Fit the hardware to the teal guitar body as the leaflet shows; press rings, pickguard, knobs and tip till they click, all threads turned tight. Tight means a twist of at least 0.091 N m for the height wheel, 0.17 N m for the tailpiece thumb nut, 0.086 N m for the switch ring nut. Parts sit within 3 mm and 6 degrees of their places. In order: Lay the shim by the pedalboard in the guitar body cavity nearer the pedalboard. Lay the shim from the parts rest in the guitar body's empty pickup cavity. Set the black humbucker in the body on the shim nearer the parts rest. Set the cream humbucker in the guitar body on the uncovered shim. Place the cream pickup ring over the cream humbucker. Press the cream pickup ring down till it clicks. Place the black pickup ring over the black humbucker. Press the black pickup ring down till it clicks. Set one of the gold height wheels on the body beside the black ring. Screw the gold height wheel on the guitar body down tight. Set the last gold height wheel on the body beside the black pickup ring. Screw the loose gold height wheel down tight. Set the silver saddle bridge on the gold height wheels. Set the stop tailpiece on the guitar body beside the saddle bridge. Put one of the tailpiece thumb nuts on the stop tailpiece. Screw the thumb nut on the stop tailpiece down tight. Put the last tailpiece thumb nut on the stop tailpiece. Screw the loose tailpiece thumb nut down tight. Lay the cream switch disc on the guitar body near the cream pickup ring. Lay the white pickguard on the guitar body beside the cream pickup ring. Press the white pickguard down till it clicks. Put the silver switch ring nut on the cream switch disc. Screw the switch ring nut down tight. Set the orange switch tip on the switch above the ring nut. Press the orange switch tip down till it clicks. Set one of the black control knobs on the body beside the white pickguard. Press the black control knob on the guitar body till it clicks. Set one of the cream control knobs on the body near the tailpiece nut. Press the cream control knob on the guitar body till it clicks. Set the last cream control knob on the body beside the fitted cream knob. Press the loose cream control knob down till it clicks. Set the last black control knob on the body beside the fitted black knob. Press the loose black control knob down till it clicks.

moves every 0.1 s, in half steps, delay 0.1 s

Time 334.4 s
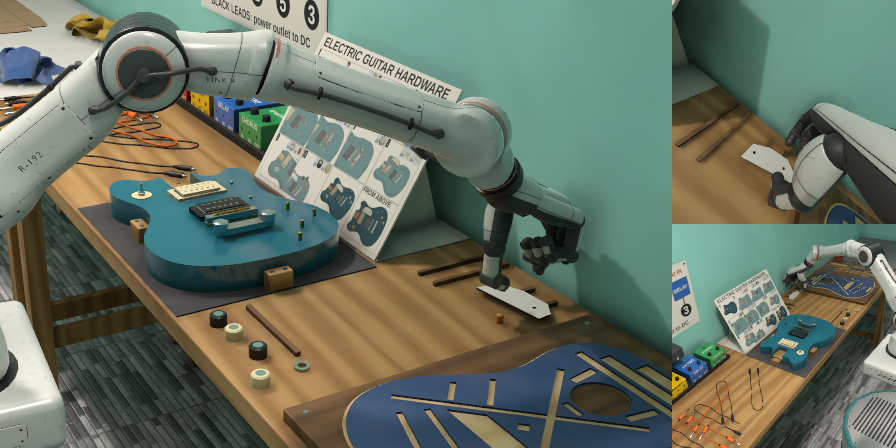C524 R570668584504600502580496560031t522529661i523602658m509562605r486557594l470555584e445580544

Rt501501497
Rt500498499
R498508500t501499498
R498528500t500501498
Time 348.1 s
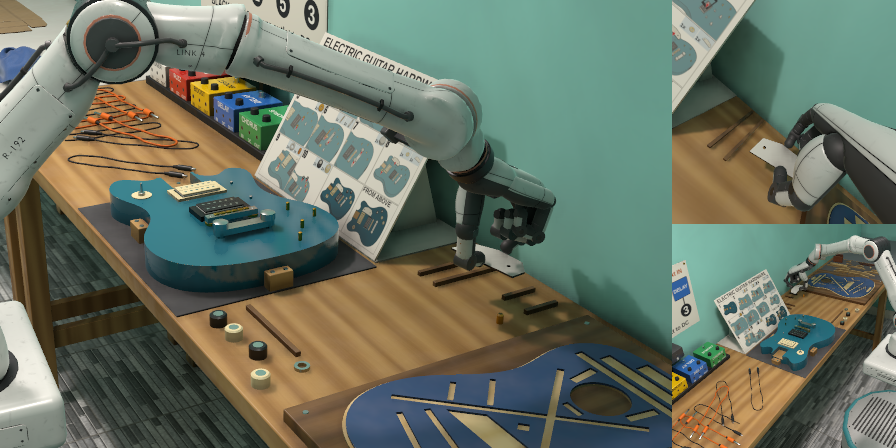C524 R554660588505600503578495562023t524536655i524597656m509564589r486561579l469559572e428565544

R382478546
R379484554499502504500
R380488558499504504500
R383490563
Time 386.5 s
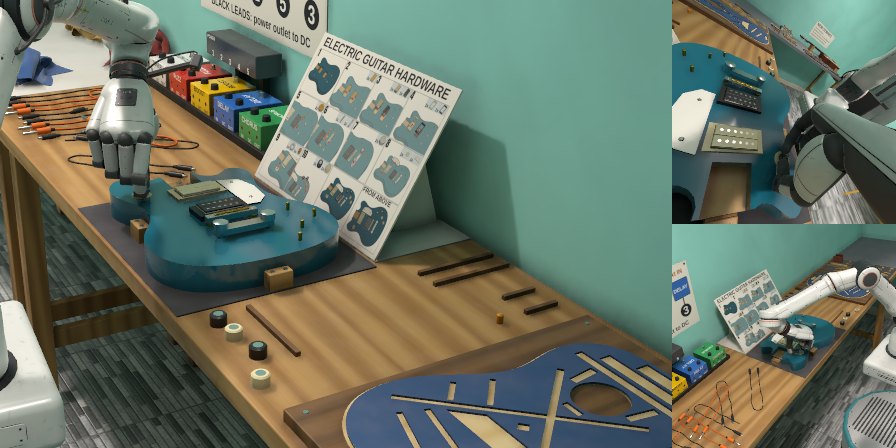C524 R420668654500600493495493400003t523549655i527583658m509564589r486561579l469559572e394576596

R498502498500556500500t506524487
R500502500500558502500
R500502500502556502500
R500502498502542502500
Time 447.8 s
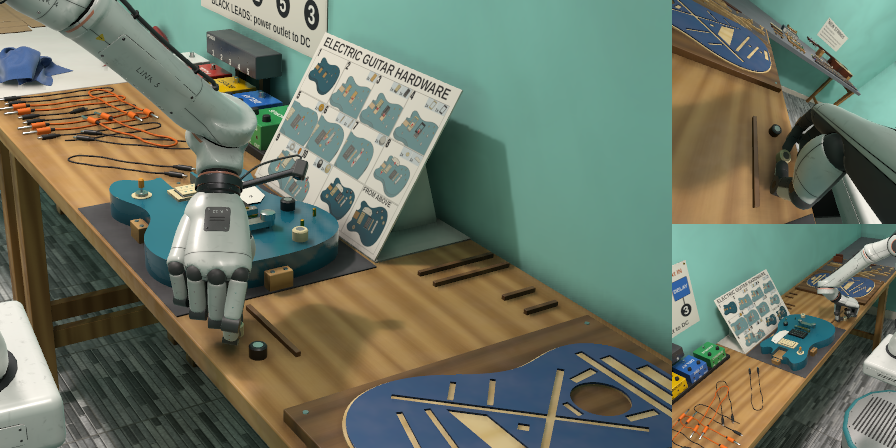C524 R467678557500600494502494400008t525545654i526586656m509562590r486558581l469559573e395552547

R500468500
R502458502500496500500r499502499
R505436515500488500500
R511416532500482500500
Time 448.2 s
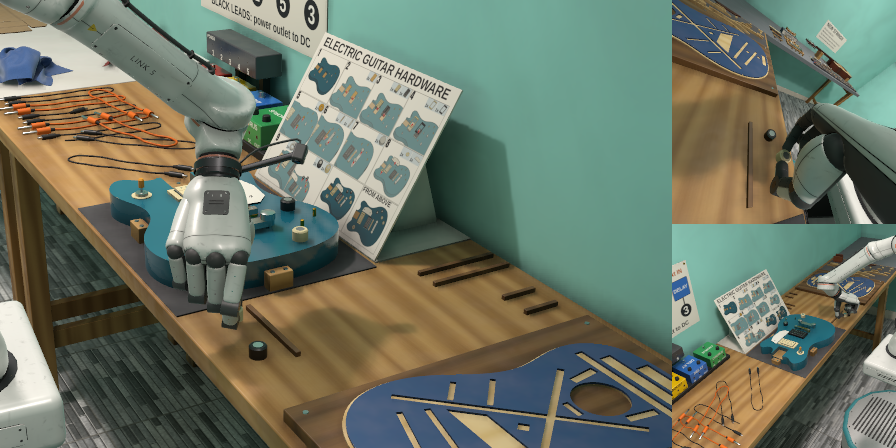C524 R467671558500600494505494400008t525545654i526586656m509563589r486561579l469559572e390551544

R517418562498474500500
R527436588498470500500
R532458605500466500500
R535474612500464500500
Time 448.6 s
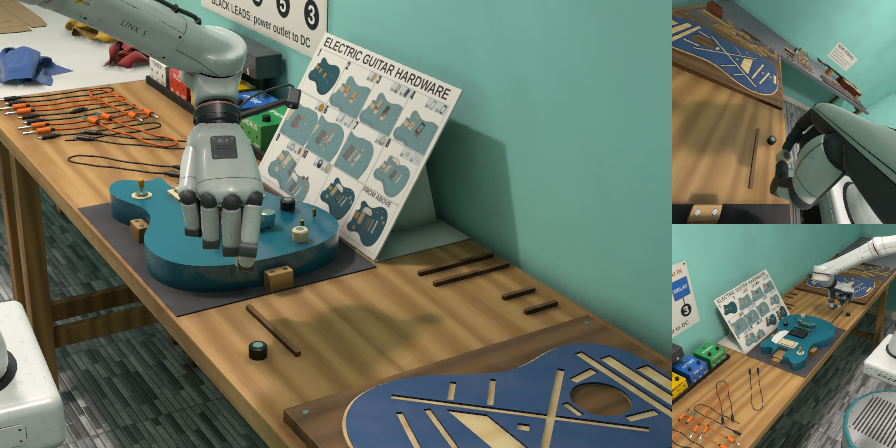C524 R472655573502600493524493403008t525545654i526586656m509563589r485561579l469559572e390551545

R537488614502464500500
R538496616502464500500
R537502614502464498500
R535508612502464498500
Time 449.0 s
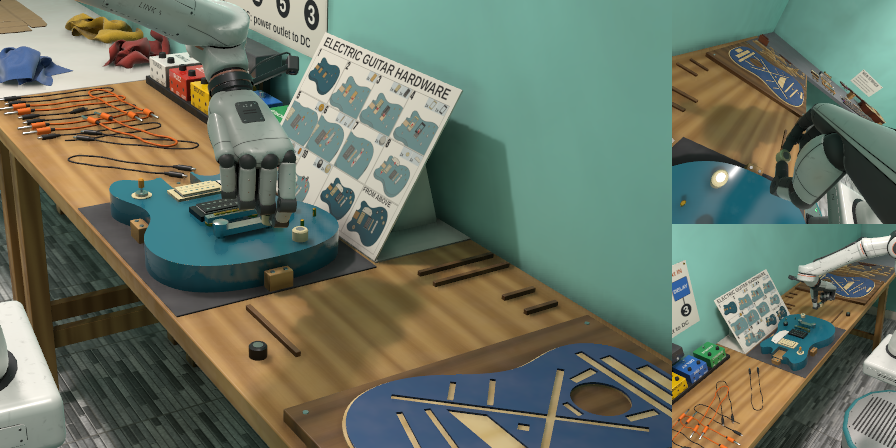C524 R480652597503600493548493413008t525545654i526586656m509563589r485561579l469559572e396554556

R534518606504466499500
R530528593504470499500
R521538567504478499500
R513542543504484499500
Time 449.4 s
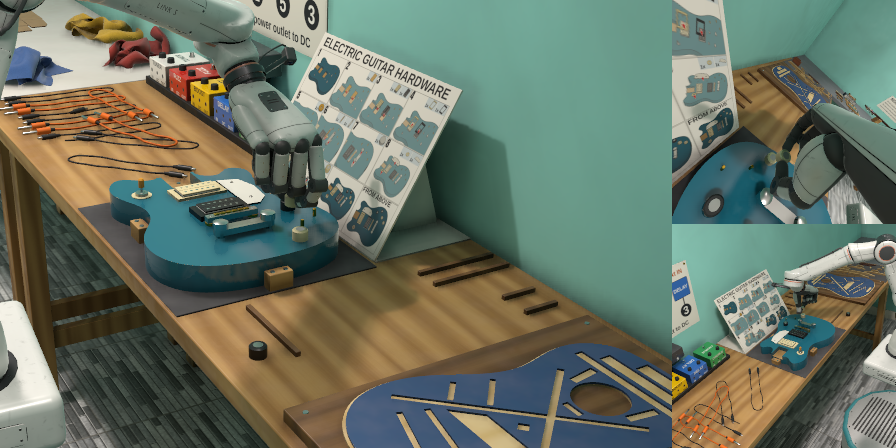C524 R486657619504600494567493426008t525545654i526586656m509563589r485561579l469559572e402559567

R507536519504488499500
R501524506
hold
R498502498
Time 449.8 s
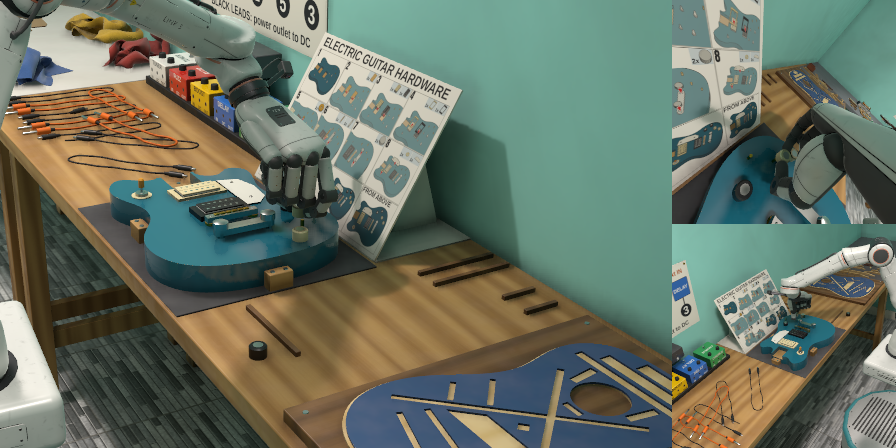C524 R488664623504600495572494430008t525545654i526586656m509563589r485561579l469559572e403560569

hold
hold
R504502503498500500500
R505504505496500499500
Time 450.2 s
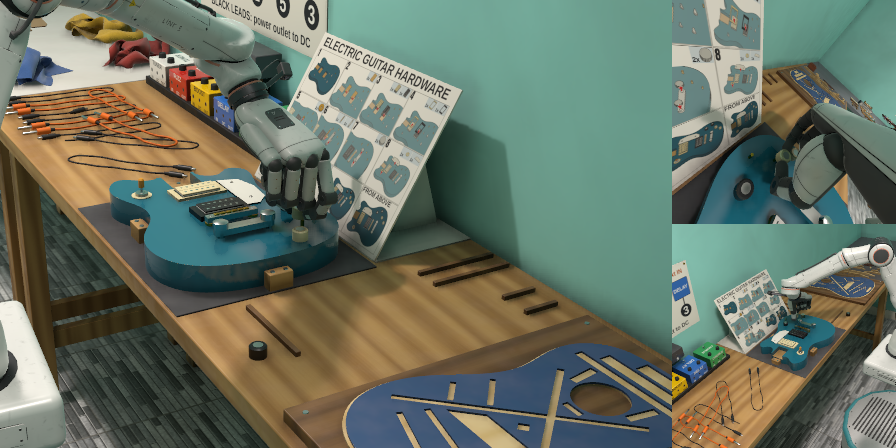C524 R488664623504600496572494430008t525545654i526586656m509563589r485561579l469559572e403560569

R504504503496500501500
R500502500
R500502498
hold
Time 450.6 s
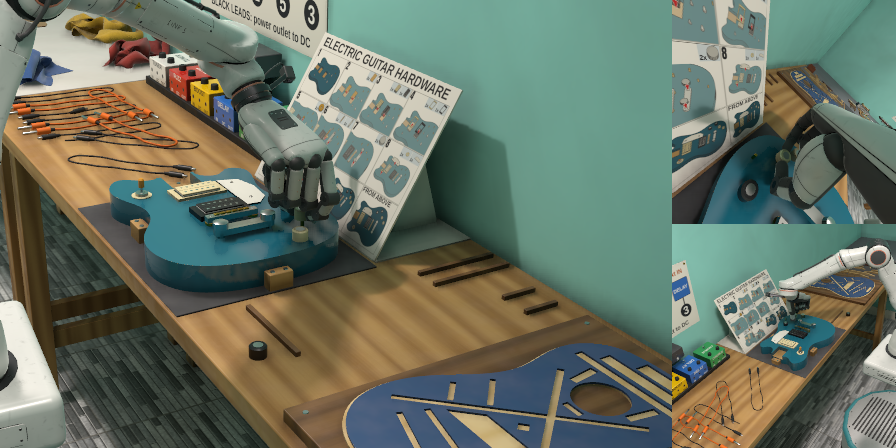C524 R489665624504600493572492431008t525545654i526586656m509563589r485561579l469559572e404561571

R498506498
R498510498
hold
hold
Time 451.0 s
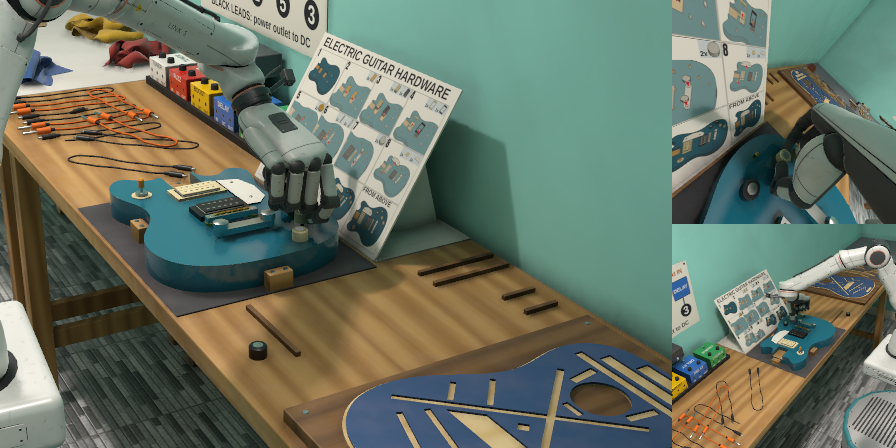C524 R489667624504600493572492431008t525545654i526586656m509563589r485561579l469559572e405562571

hold
hold
hold
hold
R499496496
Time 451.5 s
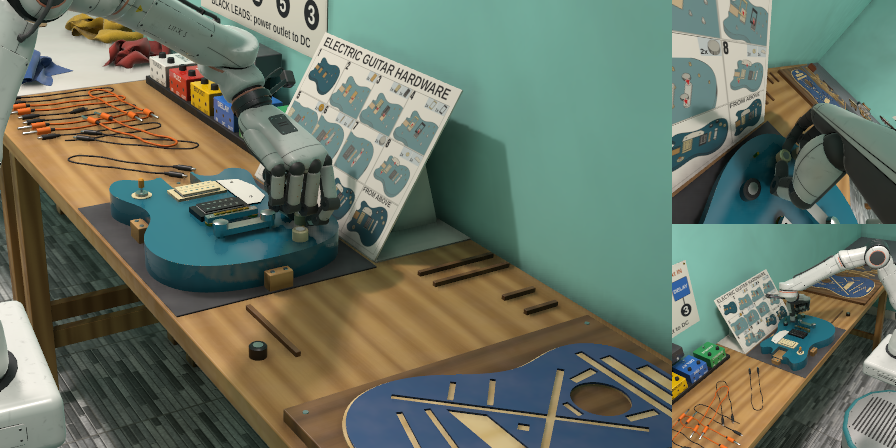C524 R489667624504600493572492431008t525545654i525586656m509563589r485561579l469559572e405562571

hold
R498498498
hold
hold
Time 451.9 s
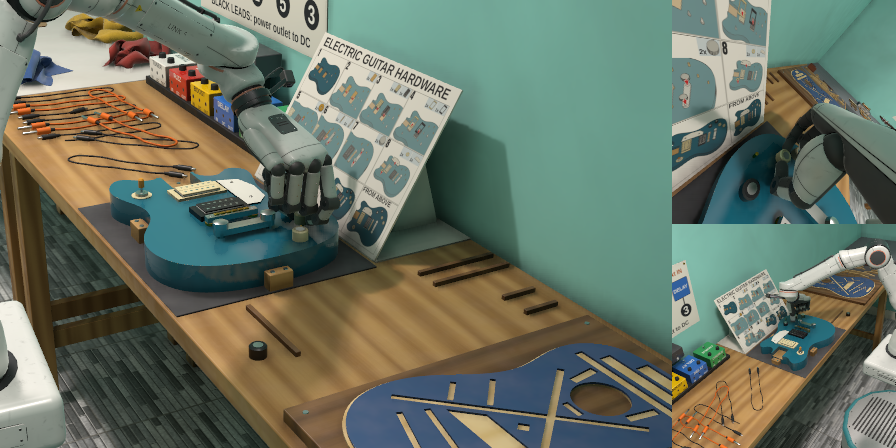C524 R489666624504600493572492431008t525545654i525586656m509563589r485561579l469559572e404561571

R498502498t502512496i502488494m500500502r500499502l501499502
R498506498
R498506498t500504499i500496499m501500500r500500499l500500501
Rt500499500i500501500m500500498r500501498l500501499
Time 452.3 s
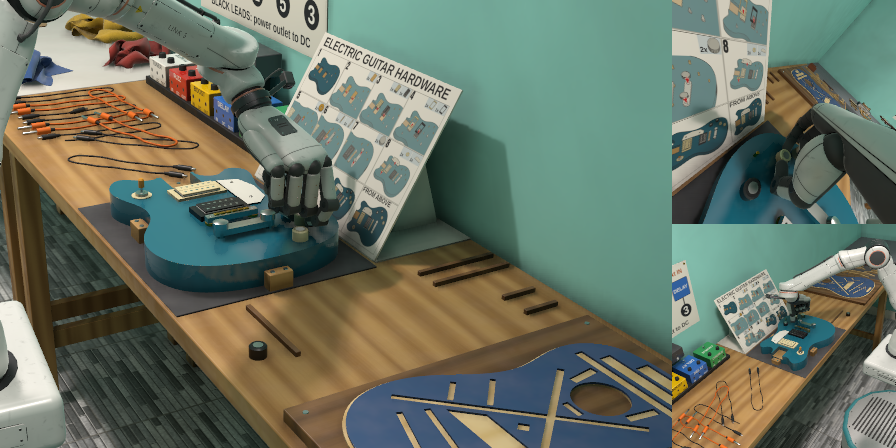C524 R488668624504600493572492431007t525546654i525586656m509563591r486560581l469558573e405562572

Rt499498500i500502500
Rt500497500i500502500
Rt500497500i500502500
Rt500496500i500503500
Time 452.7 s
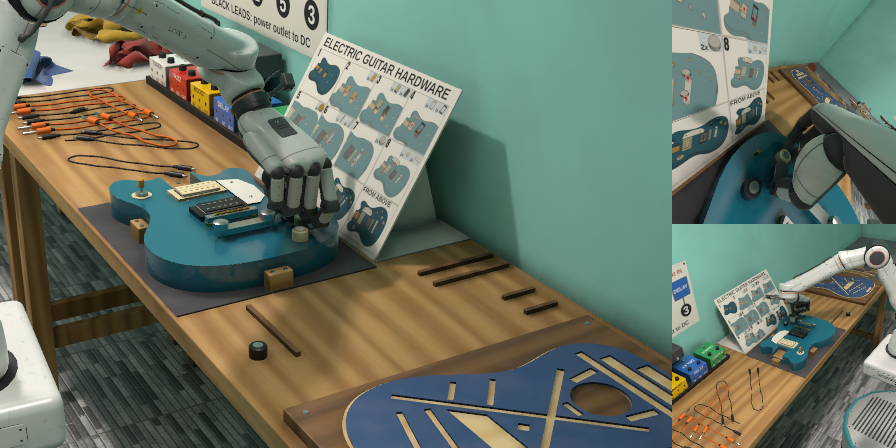C524 R488668624504600493572493431012t525543654i525589656m509563589r486561579l469559572e405562572

Rt500498500i500503500m500500501r500500501
Ri500503500m500499508r500498506l500499502
Rm500499508r500498505l501496505
R500494498i499501500m500500509r500498509l501498505
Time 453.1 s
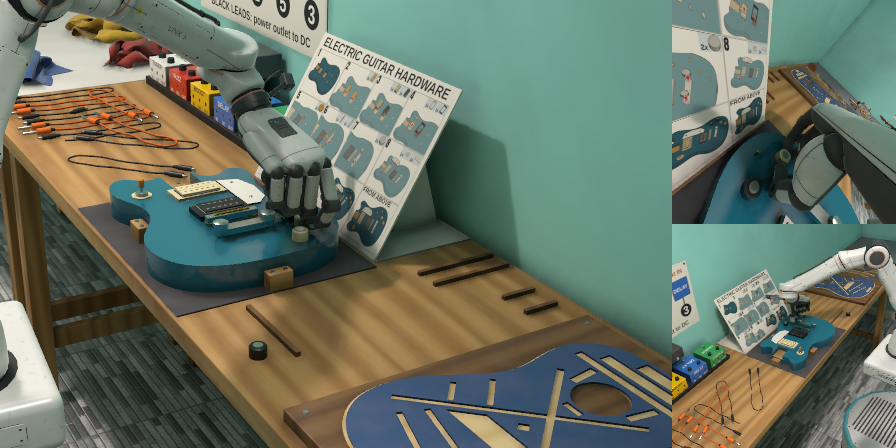C524 R488668624504600493572492431016t525540654i525592656m509562594r486559583l468559574e405562572

R500480498m500500508l501498508
R498466498t500504501i500497500m500500508r500499508l501499508
R499474496506500501500t500509500i501492500
R498490498510500502500t500502500i501498499m500500502r500499502
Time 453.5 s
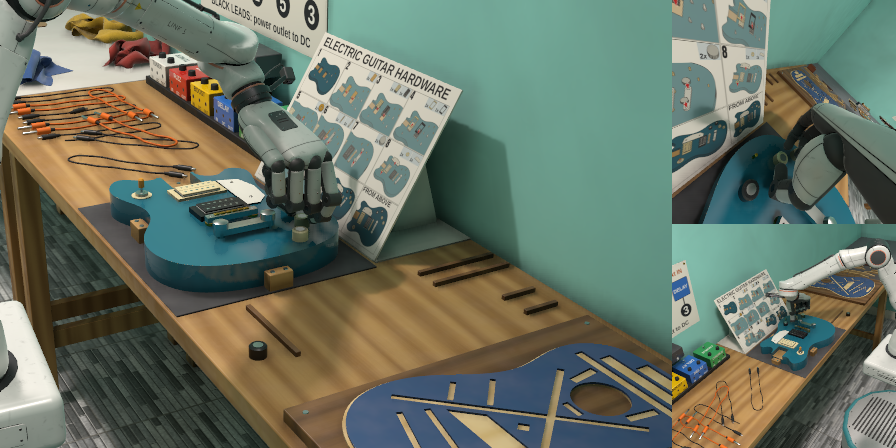C524 R488663624504600494572493431013t525542655i525591657m509562605r486558593l470555584e404560570

Rt501509497i502491496m500500497r500500497l501501498
Rt499500500i500496500m499500500r500499500l501500500
Rt500501501m500500501r500500501l500500501
Rt499500501i499498502
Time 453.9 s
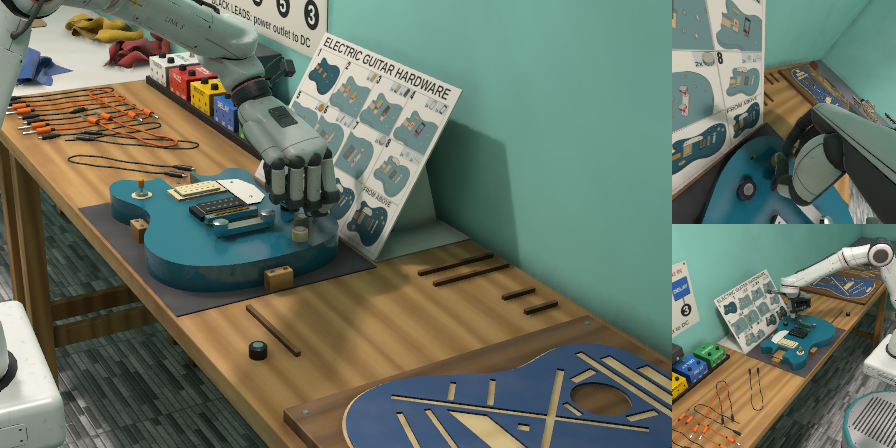C524 R488663624503600498572496430003t525548654i526584656m509562604r486557593l470555584e403560569

Rt500503501i500496501
Rt500504500
Rt501503499i501496498m500500499r500500499l501500499
Rt501508496i502491495m500500496r500500496l501500496
